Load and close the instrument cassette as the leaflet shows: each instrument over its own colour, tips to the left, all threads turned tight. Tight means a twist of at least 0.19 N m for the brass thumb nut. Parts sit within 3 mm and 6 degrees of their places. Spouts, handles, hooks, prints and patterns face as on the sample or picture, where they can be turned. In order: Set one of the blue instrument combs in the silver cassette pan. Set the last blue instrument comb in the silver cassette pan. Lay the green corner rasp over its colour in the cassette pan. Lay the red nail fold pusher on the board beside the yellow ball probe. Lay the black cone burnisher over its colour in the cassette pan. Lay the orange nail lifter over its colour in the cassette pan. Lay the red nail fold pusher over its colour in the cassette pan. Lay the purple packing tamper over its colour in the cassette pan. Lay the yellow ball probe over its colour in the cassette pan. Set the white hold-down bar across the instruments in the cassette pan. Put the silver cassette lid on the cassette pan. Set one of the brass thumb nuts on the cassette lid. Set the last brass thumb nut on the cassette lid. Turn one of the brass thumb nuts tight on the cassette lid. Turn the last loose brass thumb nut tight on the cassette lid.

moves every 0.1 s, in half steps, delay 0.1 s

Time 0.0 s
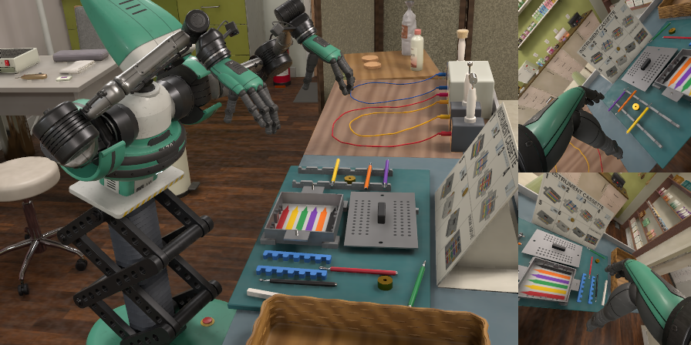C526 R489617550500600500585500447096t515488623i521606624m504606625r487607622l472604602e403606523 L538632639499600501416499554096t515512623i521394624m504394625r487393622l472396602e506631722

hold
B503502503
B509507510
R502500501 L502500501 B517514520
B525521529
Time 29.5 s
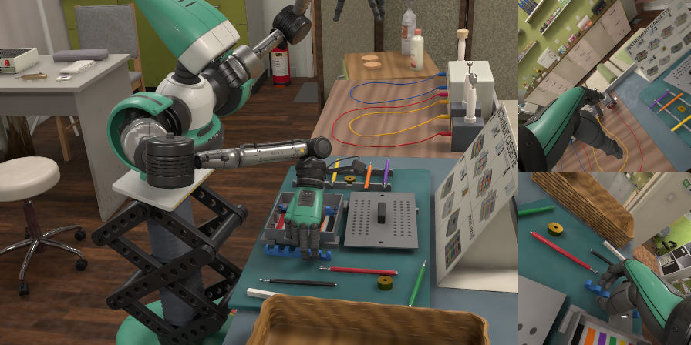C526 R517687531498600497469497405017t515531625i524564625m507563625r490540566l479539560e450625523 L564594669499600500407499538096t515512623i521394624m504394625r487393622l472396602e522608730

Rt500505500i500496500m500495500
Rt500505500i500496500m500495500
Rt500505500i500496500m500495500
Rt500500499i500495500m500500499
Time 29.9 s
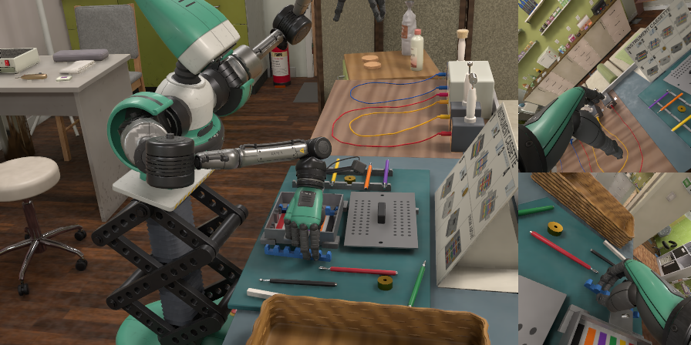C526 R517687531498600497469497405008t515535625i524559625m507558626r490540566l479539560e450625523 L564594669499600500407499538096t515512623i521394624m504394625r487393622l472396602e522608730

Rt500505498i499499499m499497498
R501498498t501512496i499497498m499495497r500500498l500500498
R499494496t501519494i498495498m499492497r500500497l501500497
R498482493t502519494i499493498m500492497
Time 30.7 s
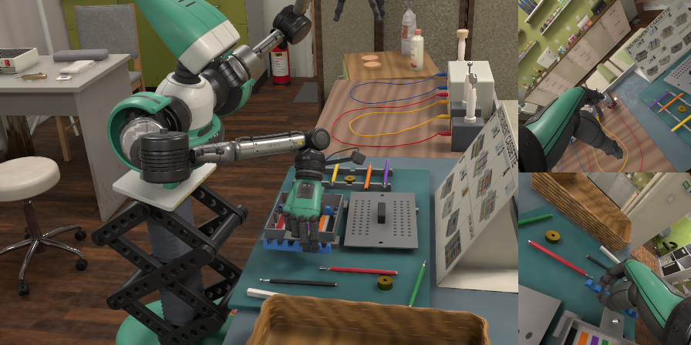C526 R517680529499600498471498404004t516538624i524558625m507557625r490540561l479540555e448622523 L564594669499600500407499538096t515512623i521394624m504394625r487393622l472396602e522608730

R493450514500454500500e456480493
R493466519502442501500r500501497l500501498
R490480522502434501500
R490488522502432501500
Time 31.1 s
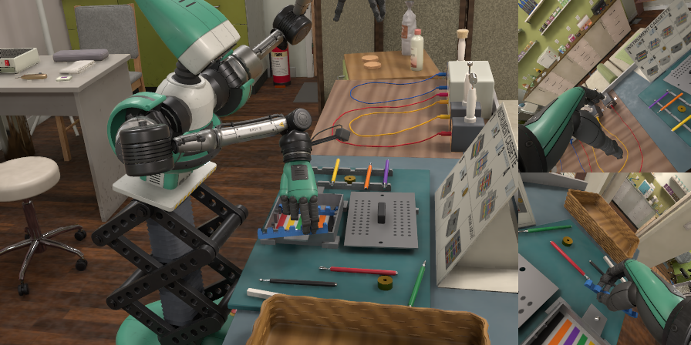C526 R515671532499600498504498400004t516538624i524557625m507557625r490541558l479540553e440617522 L564594669499600500407499538096t515512623i521394624m504394625r487393622l472396602e522608730

R490494522502430501500r499501499l500501499
R490496522502430501500
R490498522502430501500
R490498522502430501500r500501499
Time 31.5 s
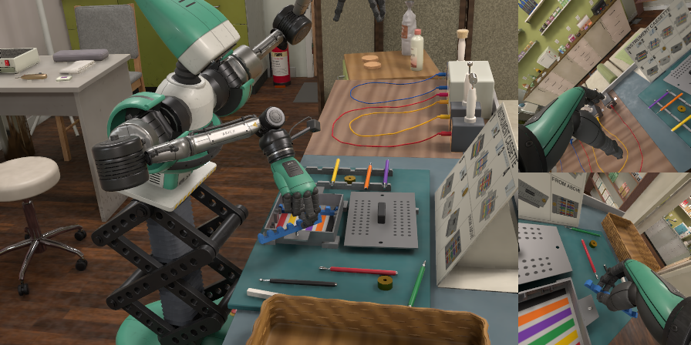C526 R514670537500600499551499414004t516538624i524557625m507557625r490542557l478541552e427622519 L564594669499600500407499538096t515512623i521394624m504394625r487393622l472396602e522608730

R489500524502430501500
R491500524502430501500
R492500523502430501500
R492500523501430503500
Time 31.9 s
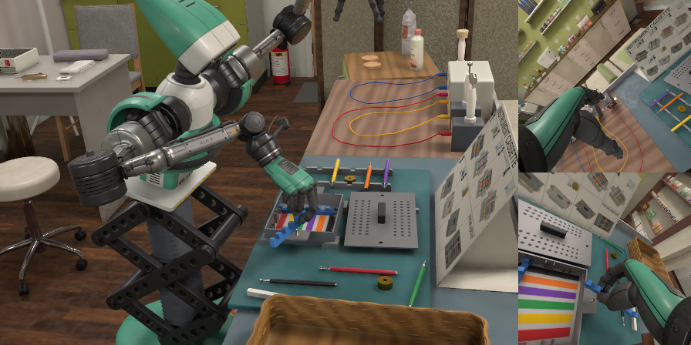C526 R512670542500600499585500447004t516538624i524557625m507557625r490542556l478542551e415628518 L564594669499600500407499538096t515512623i521394624m504394625r487393622l472396602e522608730

R490500522501430503500
R490500522501430503500
R490500522502430501500
R491500524502428501500
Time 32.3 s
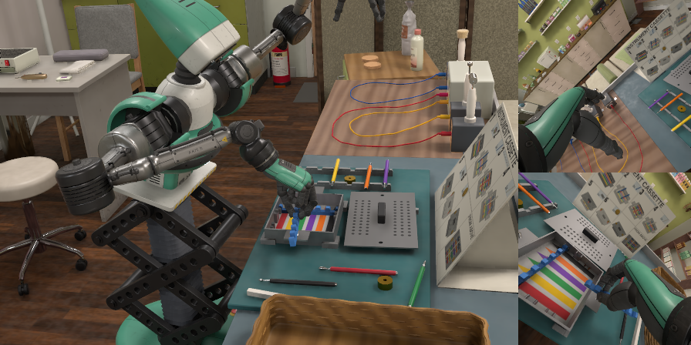C526 R510670546499600500600501493004t516538624i524557625m507557625r490542556l478542551e408633519 L564594669499600500407499538096t515512623i521394624m504394625r487393622l472396602e522608730

R492502523499428502500
R492502523499430502500
R491502524499430502500
R491502524499430502500e525486494
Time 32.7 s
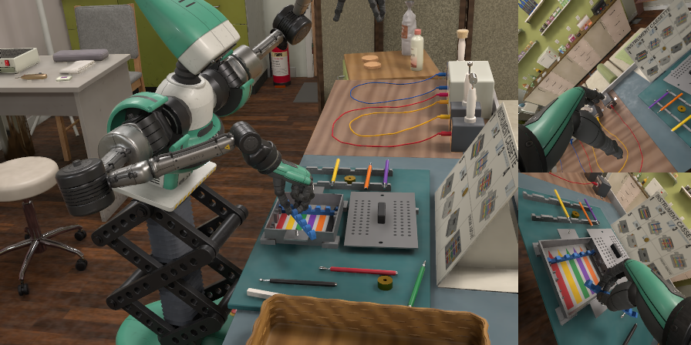C526 R508670551499600499591502541004t516538624i524557625m507557625r490542556l478542551e407633519 L564594669499600500407499538096t515512623i521394624m504394625r487393622l472396602e522608730

R491504524499428502500e532482494
R491504524500428500500e537478496 Le497498501
R491508524499430502500
R492512523499434502500
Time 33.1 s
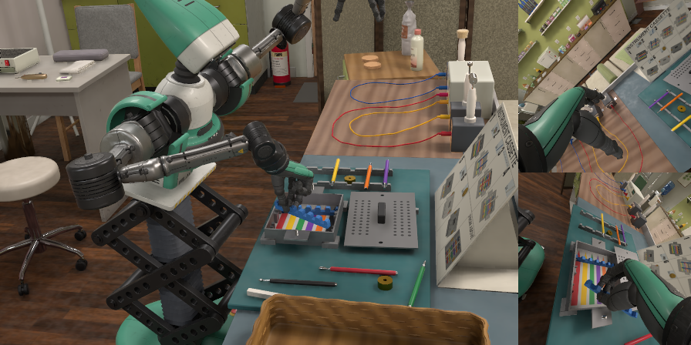C526 R507671556499600498561502579004t516538624i524557625m507557625r490542556l478542551e413630518 L564594669499600501407499538096t515512623i521394624m504394625r487393622l472396602e522608731

R493518521499438502500
R492522516500450500500
R496518511500468500500
R498514506500484500500
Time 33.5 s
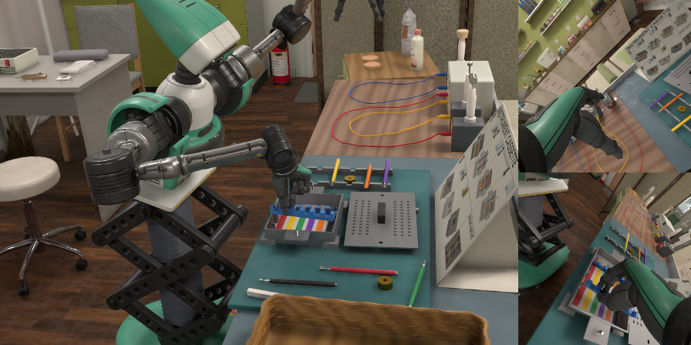C526 R505675560500600497526503596004t516538624i524557625m507557625r490542556l478542551e422628518 L564594669499600500407499538096t515512623i521394624m504394625r487393622l472396602e522608731

hold
R500502500500498500500
R500500500
hold
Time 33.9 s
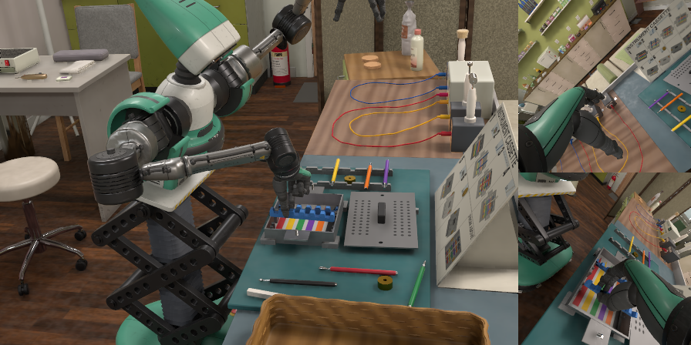C526 R505676560499600497521503598004t516538624i524557625m507557625r490542556l478542551e424628518 L564594669499600500407499538096t515512623i521394624m504394625r487393622l472396602e522608731

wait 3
R497500501499500497500
R495502502499500496500
R495506502499500496500
R496508501499500496500
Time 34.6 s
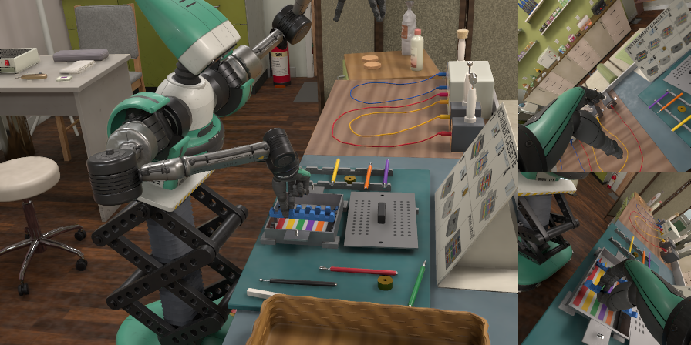C526 R505676560501600496521503598004t516538624i524557625m507557625r490542556l478542551e423628518 L564594669499600500407499538096t515512623i521394624m504394625r487393622l472396602e522608731

R498510499
R500512500
R500512500
R499512502
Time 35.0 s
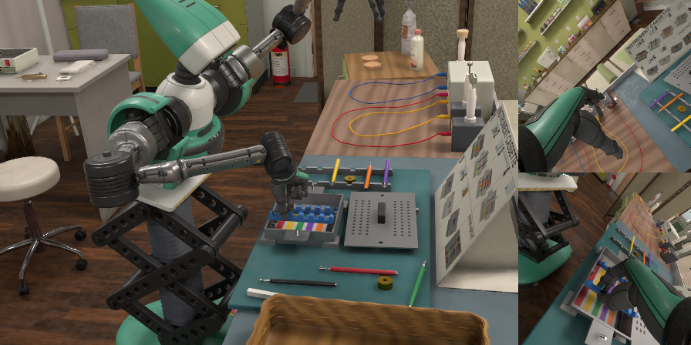C526 R505678560503600496522503598004t515538624i524557625m507557625r490542556l478542551e421629518 L564594669499600500407499538096t515512623i521394624m504394625r487393622l472396602e522608731

R497512501
R498496499
R498492499i499495498r500501499l500500499
hold
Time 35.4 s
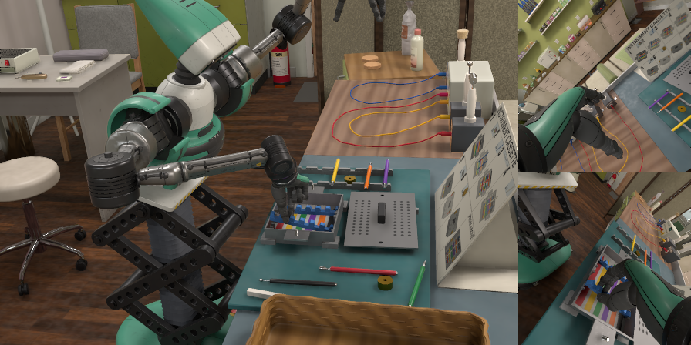C526 R505680560503600496522503598004t515538624i524557625m507557626r490542556l478542551e422630518 L564594669499600500407499538096t515512623i521394624m504394625r487393622l472396602e522608731

hold
hold
hold
R497498501
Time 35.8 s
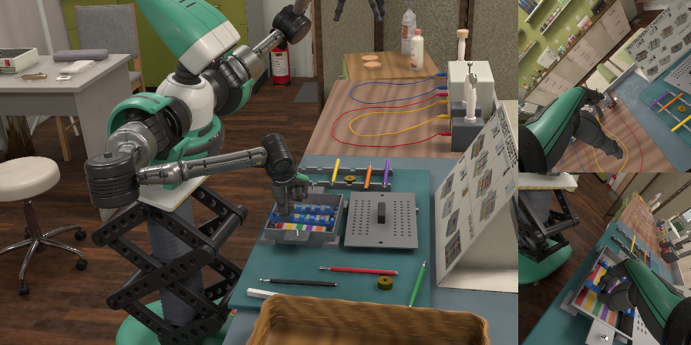C526 R505679560503600496522503598004t515538624i524557624m507557625r490543556l478542550e422630518 L564594669499600500407499538096t515512623i521394624m504394625r487393622l472396602e522608731

R497498503500502500500
R498500506500504500500
R498502506500504500500
R499504504500504500500
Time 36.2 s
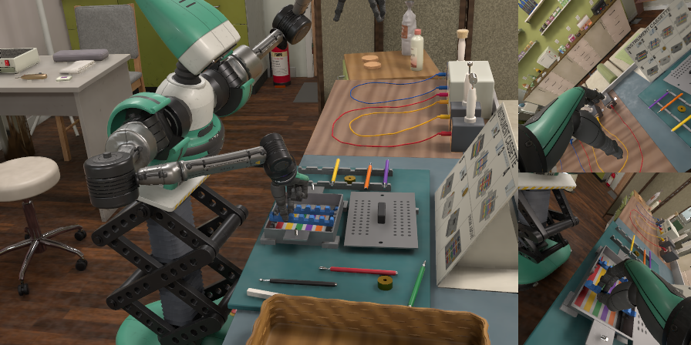C526 R505679561503600496523503597004t515538624i524557624m507557625r490543556l478542550e421630518 L564594669499600500407499538096t515512623i521394624m504394625r487393622l472396602e522608731

R499508502
R500510500
R498510499
R498510499
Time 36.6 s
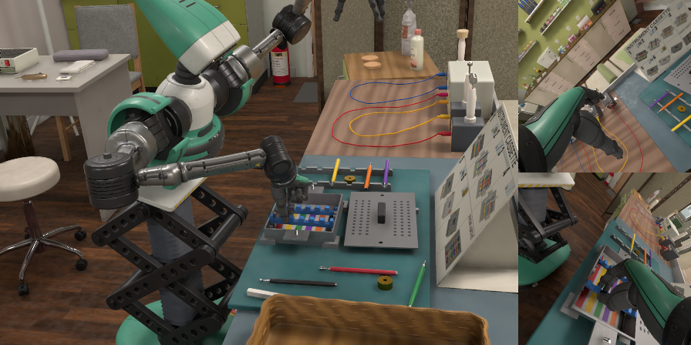C526 R505681561502600496524503597004t515538624i524557624m507557625r490543556l478542550e421630518 L564594669499600500407499538096t515512623i521394624m504394625r487393622l472396602e522608731

R498512499
R498512499500498500500
R500512500
R500512500t503516494
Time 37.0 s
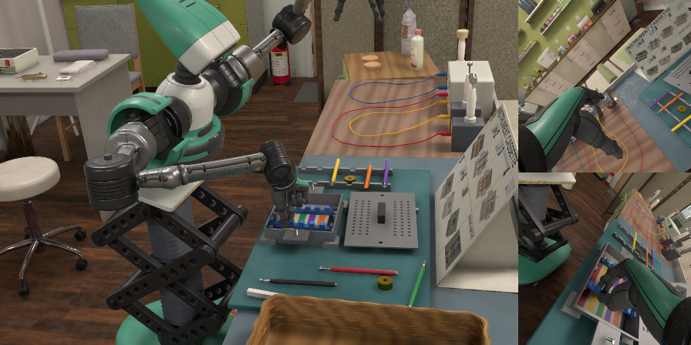C526 R505683561503600496524503597004t515538624i524557624m507557625r490543556l478542550e421631518 L564594669499600500407499538096t515512623i521394624m504394625r487393622l472396602e522608731

R498510499
R498508499
hold
hold
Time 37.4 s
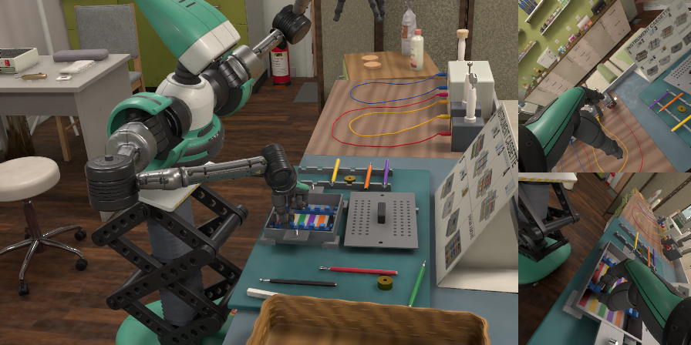C526 R505685561503600496524503597004t515538624i524557624m507557625r490543556l478542550e421631518 L564594669499600500407499538096t515512623i521394624m504394625r487393622l472396602e522608731

hold
Rt502511496i499496499m499494497
R500502500503500499500t500503499i500499500m500498499
Rt500499500i500501500m500501500
Rt500499500i500501500m500501500
Rt500498500i500502500m500502500
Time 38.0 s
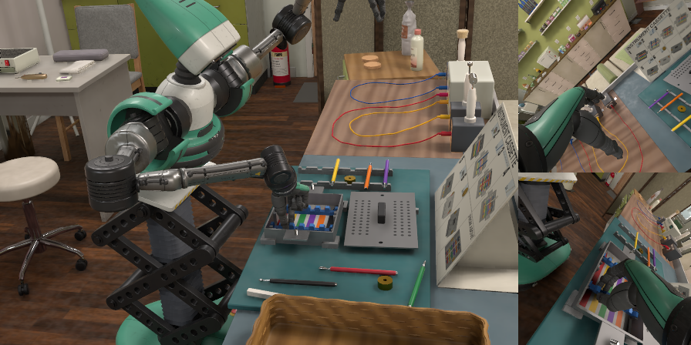C526 R505686561503600497524502597006t515537624i524558625m507558625r490543556l478542550e421631518 L564594669499600500407499538096t515512623i521394624m504394625r487393622l472396602e522608731

Rt500498500i500503500m500502500
Rt500494500i500505500m500505500r500499502l500499501
Rr500498504l500499503
Ri500501500r500497505l501498506
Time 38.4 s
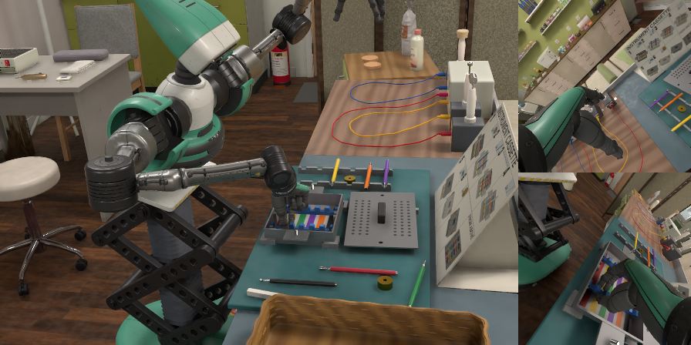C526 R505686561503600497524502597012t515534624i524562625m507561625r490543556l478541551e421631518 L564594669499600500407499538096t515512623i521394624m504394625r487393622l472396602e522608731

Rt500499500r500499506
Rl501500502
Ri500500501m499500500r500500503l500500502
Rr500500502
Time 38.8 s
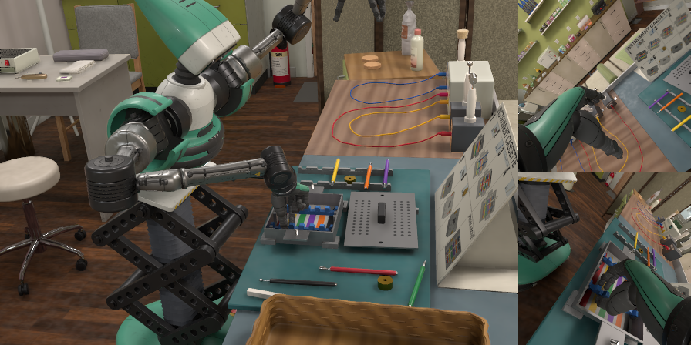C526 R505686561503600497524502597018t515530624i524563625m507564625r490541563l479539556e421631518 L564594669499600500407499538096t515512623i521394624m504394625r487393622l472396602e522608731

Rr500500502
Rr500500502l500500502
R500490500
R500474500l501500501
R500456500l501500501
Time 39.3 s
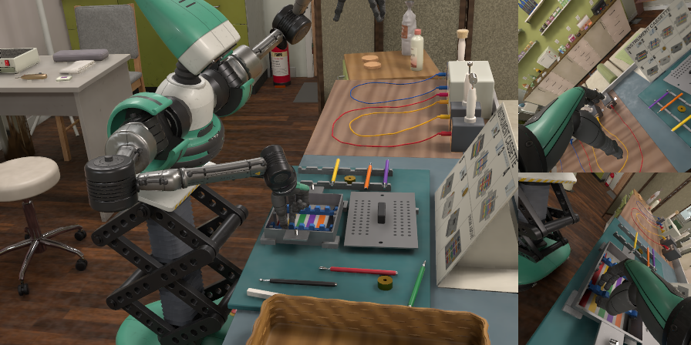C526 R505685561503600497524502597018t515530624i524563626m506564625r490541566l478539559e421631518 L564594669499600500407499538096t515512623i521394624m504394625r487393622l472396602e522608731

R500444500
R500452500
R499470502
R500488500
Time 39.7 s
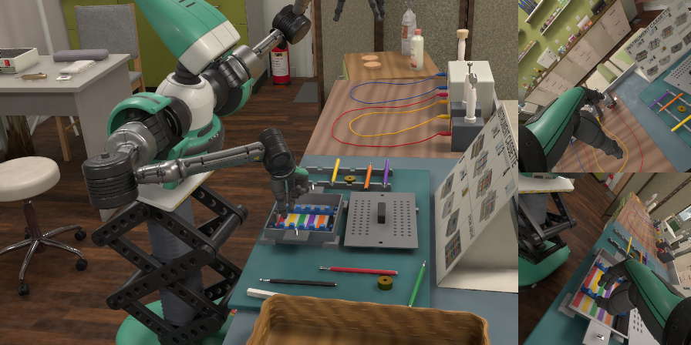C526 R505675561503600497524502597018t515530624i524563626m506564625r490541566l479539560e421630518 L564594669499600500407499538096t515512623i521394624m504394625r487393622l472396602e522608731

hold
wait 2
Rt500499500i500502500m500499499
Rt500490502i499513502m500492494
Rt499475502i498528502m499482477
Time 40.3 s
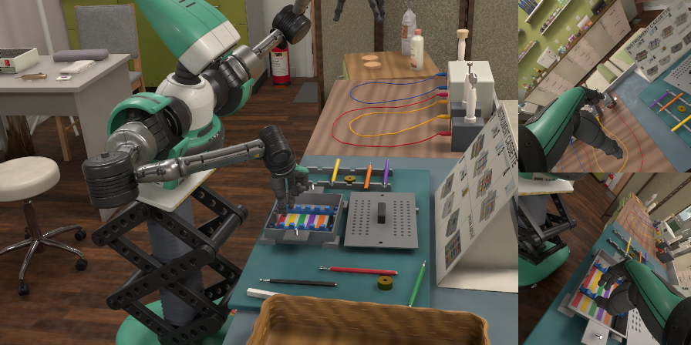C526 R505674561503600497524502597019t515530625i524564626m506563625r490541566l479539560e421630518 L564594669499600500407499538096t515512623i521394624m504394625r487393622l472396602e522608731

Rt500464499i495535499m500483462
Rt500468497i492529496m500491461
Rm501497476
hold
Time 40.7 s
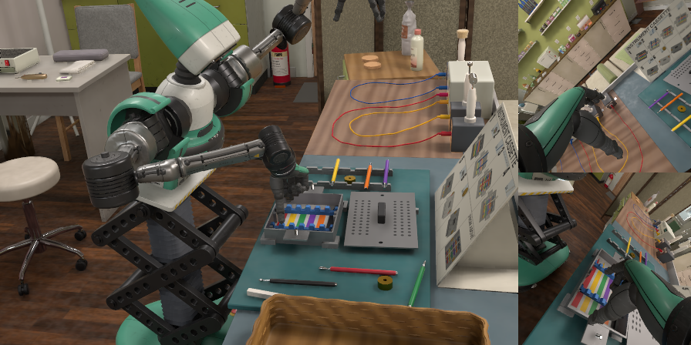C526 R505674561503600497524502597066t515492624i518602625m506544582r490541566l479539560e421630518 L564594669499600500407499538096t515512623i521394624m504394625r487393622l472396602e522608731

Rm500500495
hold
hold
R510494491500508500500
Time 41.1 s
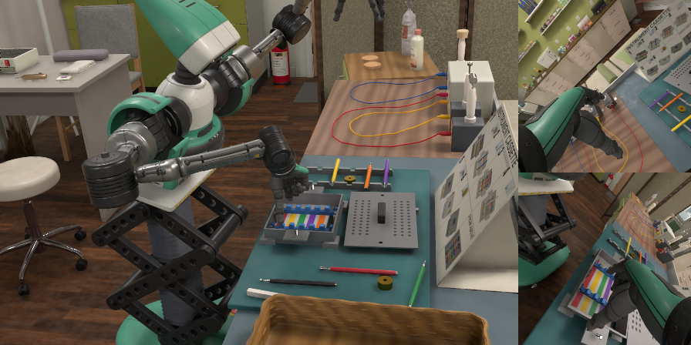C526 R505674561503600497524502597070t515488623i516604624m506544575r490541566l479539560e421630518 L564594669499600500407499538096t515512623i521394624m504394625r487393622l472396602e522608731

R523492478500518500500t500507501i499497501
R545490457500536500500t500513501i499492501e511490500
R564494440502552501500t500514500i499488501e515486501
R578494426502562501500t500512495i500489498
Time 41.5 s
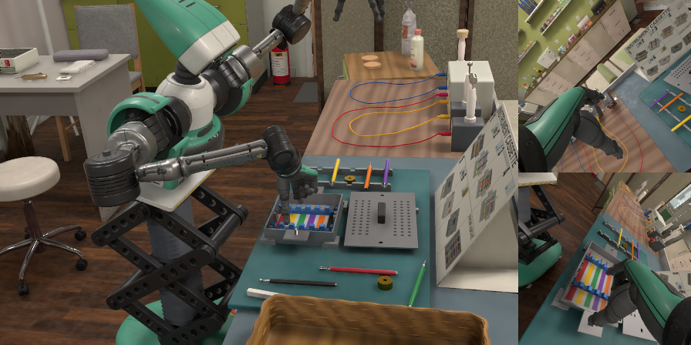C526 R511673555502600497540502592058t515498624i515597626m506544575r490541566l479539560e422629518 L564594669499600500407499538096t515512623i521394624m504394625r487393622l472396602e522608731

R582498421500568500500t500511489i500490492
R585500418500570500500t501512484i501489485
R587500417501572498500t501510487i501489485
R587500417501570498500t501511492i501490490e543484505
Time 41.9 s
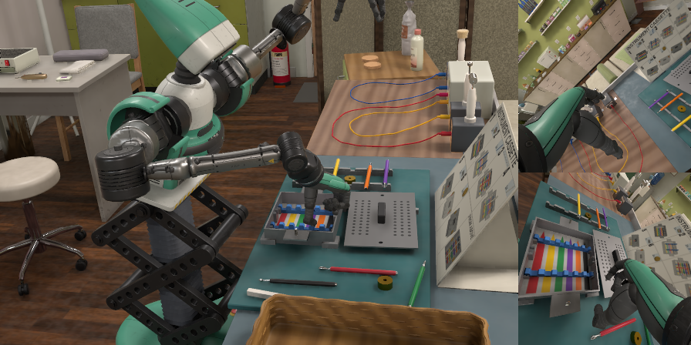C526 R527672539500600498577501564033t516514611i515581614m506544575r490541566l479539560e427627518 L564594669499600500407499538096t515512623i521394624m504394625r487393622l472396602e522608731

R585500416501570498500t501510497i502490496e550476508
R585498416499572497500i501494499e557474514
R587498417499572497500t501507500i501495500e564476517
R587502419499570497500i500495500
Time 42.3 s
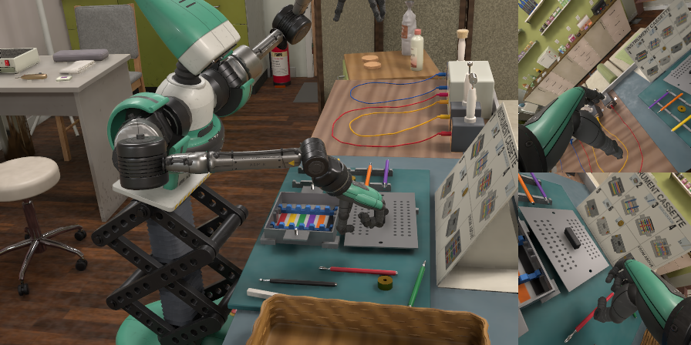C526 R545673522499600500598501521017t517525606i517570608m506544575r490541566l479539560e437623520 L564594669499600500407499538096t515512623i521394624m504394625r487393622l472396602e522608731

R584506420499568497500t499496500i500497499m500500499l500500499
R575520427499564497500t499496500i500498500l500499500
R565532438499554497500t500501500i500498500l500499500
R546544455498540499500t501503500m500500501l500500501
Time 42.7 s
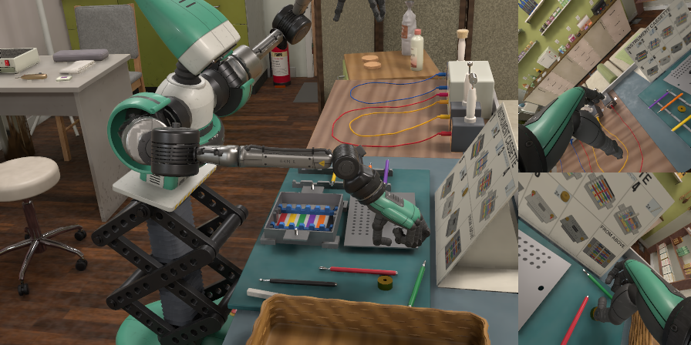C526 R561675507500600501597501476016t516524606i517567608m506544574r490541566l479539559e453621525 L564594669499600500407499538096t515512623i521394624m504394625r487393622l472396602e522608731

R529546472498524499500t500501500e544516520
R514540486498512499500t500503498i501495498m500500499r500500499l500501499e521510512
R506528494499506497500t500501500i500499500m501500500r500499500l500500499
R501516498t500502499i500498499
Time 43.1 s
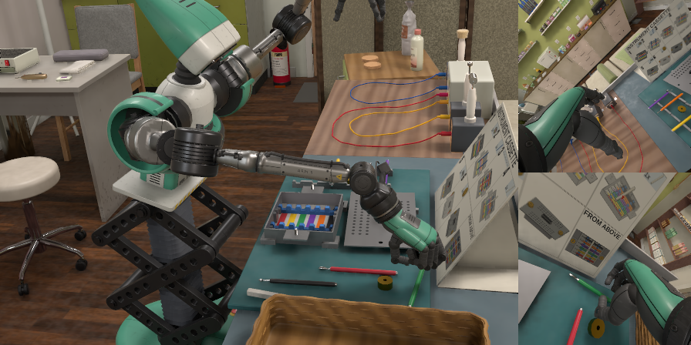C526 R566683502500600501592500461011t517528606i518564607m506544573r490541566l478539559e462624530 L564594669499600500407499538096t515512623i521394624m504394625r487393622l472396602e522608731

R500506500t501501501i500500501m500500501r500500501
Rt500501500i500499500
Rt501504499i501496499m500500498r500501498l501500499
Rt500501500i500500501m500500501r499500500l501500501
Ri500501501m500500501
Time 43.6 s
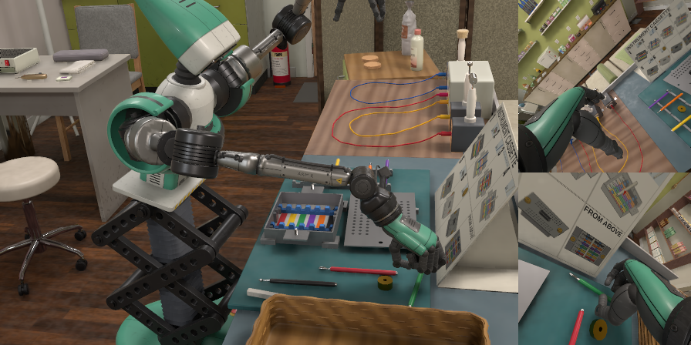C526 R566684502501600501592500461008t518530606i518563607m506543574r490540566l479539559e462624530 L564594669499600500407499538096t515512623i521394624m504394625r487393622l472396602e522608731

Rr500500501l500500501
hold
hold
R500502500
R499506497
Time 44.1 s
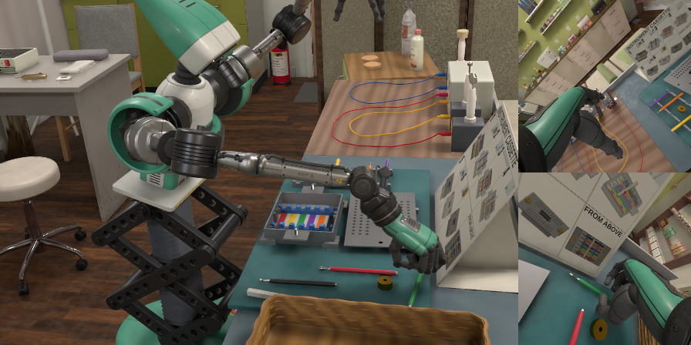C526 R566684502501600501592500461008t518530606i518564608m506543574r490540566l479539560e462624530 L564594669499600500407499538096t515512623i521394624m504394625r487393622l472396602e522608731

R499508496
R500508494
R501508496
R499510496
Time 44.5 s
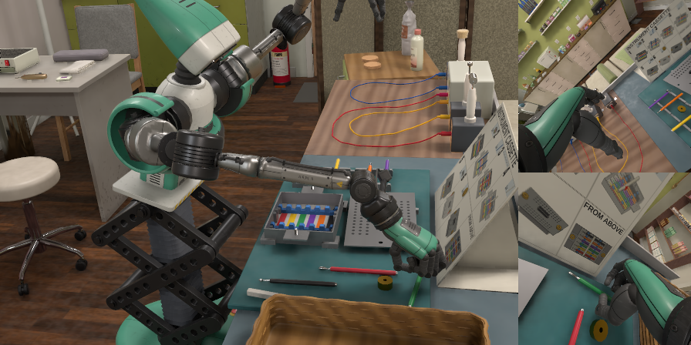C526 R567686501501600501592500461008t518530606i518564608m506543574r490540566l479539560e463625530 L564594669499600500407499538096t515512623i521394624m504394625r487393622l472396602e522608731

R499510496
R499510496500502500500
R501510498
R498510499
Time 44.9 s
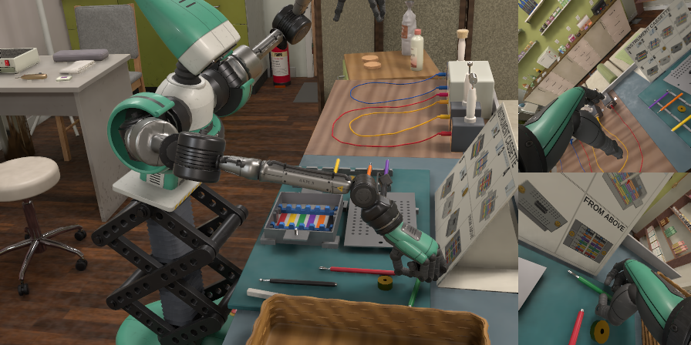C526 R567688500501600501592500460008t518530606i518564608m506543574r490540566l479539560e463627530 L564594669499600500407499538096t515512623i521394624m504394625r487393622l472396602e522608731

R498510499
R498510499
R500510500
R500510500
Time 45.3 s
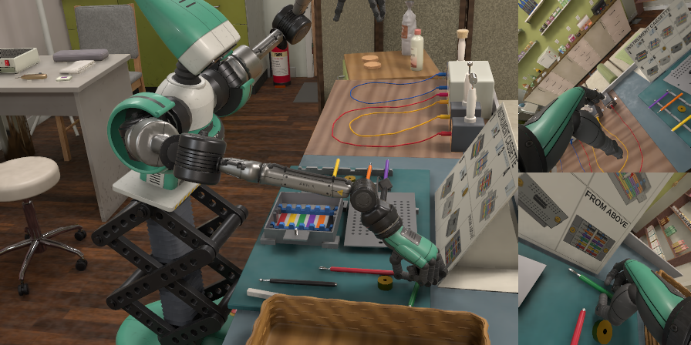C526 R566690500501600501592500460008t518530606i518564608m506543574r490540566l479539560e463627530 L564594669499600500407499538096t515512623i521394624m504394625r487393622l472396602e522608731

R500506500
R500502500
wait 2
Rt500505500i500495499
hold
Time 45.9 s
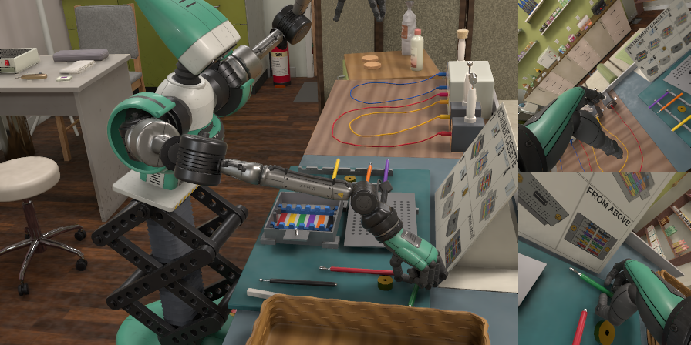C526 R567692500501600501592500460008t518530606i518564608m506543574r490540566l479539560e464628530 L564594669499600500407499538096t515512623i521394624m504394625r487393622l472396602e522608731

Ri500495500
Ri501495500
Rt500501500i501495500
Rt500501500i501495500
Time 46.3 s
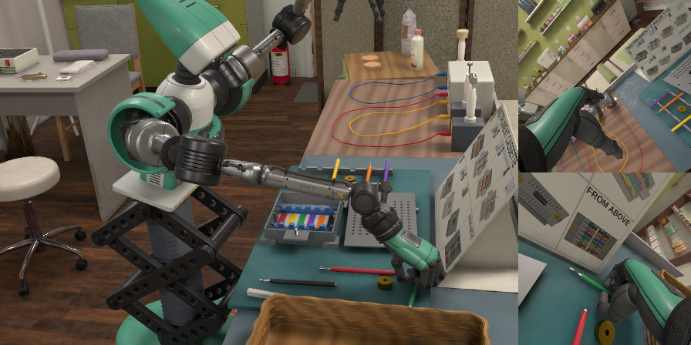C526 R567692500501600501592500460000t518535606i518558608m506543574r490540566l479539560e464628530 L564594669499600500407499538096t515512623i521394624m504394625r487393622l472396602e522608731

Rt500498500i500499500
R500502500t500501498i500498498m500500499r500500499l500500499
Rt500503498i500497498m500500497r500500497l501500497
R500502500i500498498
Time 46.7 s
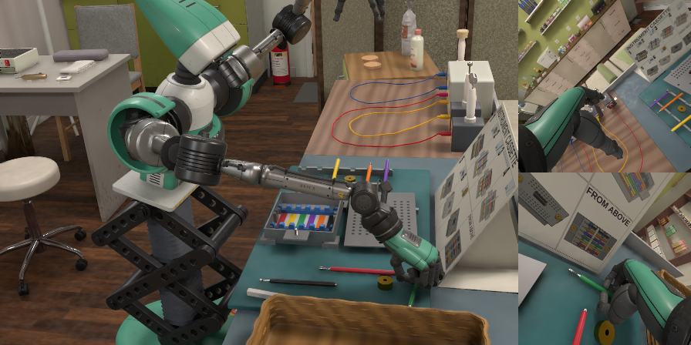C526 R567692500501600501592500460000t518534606i519555608m506543574r490540566l479539560e464628530 L564594669499600500407499538096t515512623i521394624m504394625r487393622l472396602e522608731

R498502499t501504499i501497499m500500497r500500497l501501497
Ri501496499m500500497r500500497l500500497
Rm500500497r500500497
R500504500m500500497r500500497l500500498
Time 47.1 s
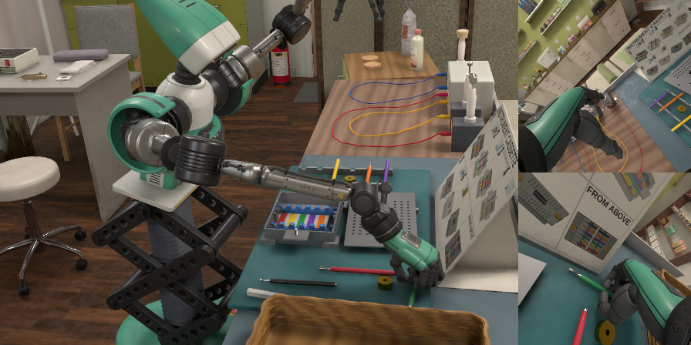C526 R567692500501600501592500460000t518535606i519555608m506544570r490540562l479539556e464628530 L564594669499600500407499538096t515512623i521394624m504394625r487393622l472396602e522608731

hold
R499502502t500503499i500497498m500500497r500501498l500501498
hold
hold
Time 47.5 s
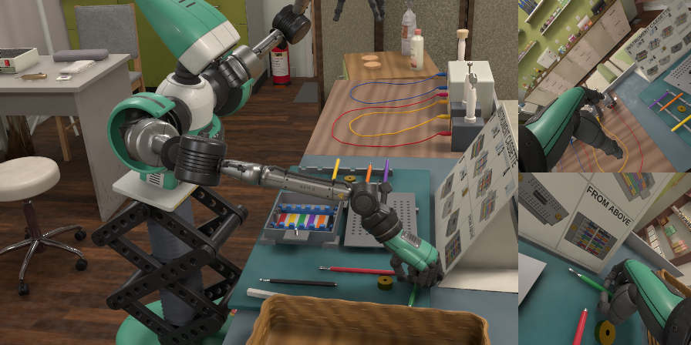C526 R567692500501600501592500460000t518535606i519555608m506544566r490541559l479540553e464629530 L564594669499600500407499538096t515512623i521394624m504394625r487393622l472396602e522608731

Rm500501498r499501499l500501499
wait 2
R500496500
R500490500
R501484498
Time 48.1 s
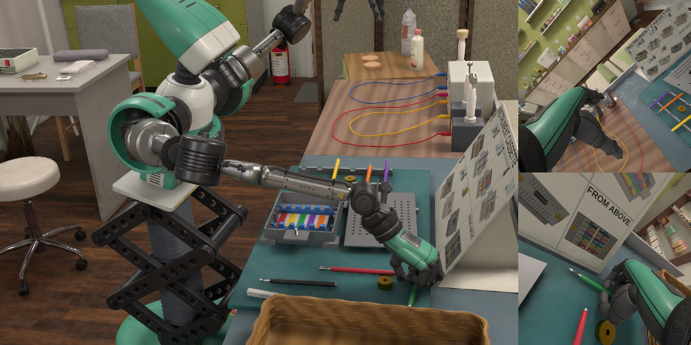C526 R567692500500600501592500460000t518535606i519555608m507545564r490542558l478541552e464628530 L564594669499600500407499538096t515512623i521394624m504394625r487393622l472396602e522608731

R499482497
R498482499
R499482502
R500482500
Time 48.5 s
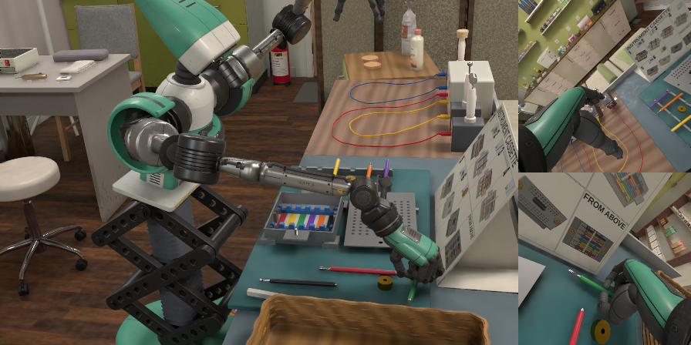C526 R566689500501600501592500460000t518535606i519555608m507545564r490542558l478541552e463627530 L564594669499600500407499538096t515512623i521394624m504394625r487393622l472396602e522608731

R500482500
hold
hold
hold
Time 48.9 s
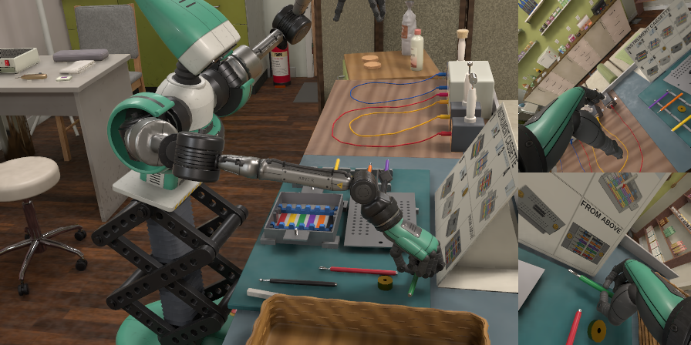C526 R566686500501600501592500460000t518535606i519555608m507545564r490542558l478541552e463626530 L564594669499600500407499538096t515512623i521394624m504394625r487393622l472396602e522608731

R500486500
R499470502
R491450514
R477442528500498500500
R458446553500496500500e444452480
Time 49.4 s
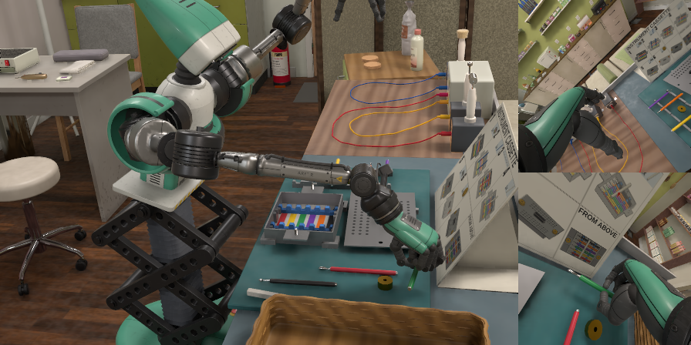C526 R566681501501600501592500460000t518535606i519555608m507545564r490542558l478541552e462624529 L564594669499600500407499538096t515512623i521394624m504394625r487393622l472396602e522608731

R441462575502494501500e427456478
R428480595504492499500e415482470
R420492605504492499500
R416496610504492499500
